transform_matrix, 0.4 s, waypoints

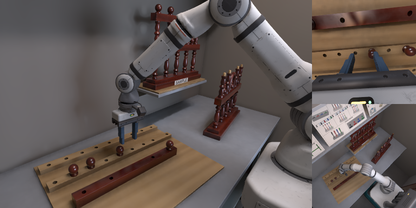R 584 241 99, 0 0 -100, 12 99 0, 47. Base. Camera 94 684 494, 59 -72 -36, -76 -65 6
matrix: -0.992 0.124 -0.003 0.584 0.124 0.992 -0.004 0.241 0.002 -0.004 -1.000 0.099; gripper: 0.047
base: 0.000 0.000 0.000

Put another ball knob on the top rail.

matrix: -0.992 0.125 0.002 0.604 0.125 0.992 0.002 0.266 -0.002 0.003 -1.000 0.087
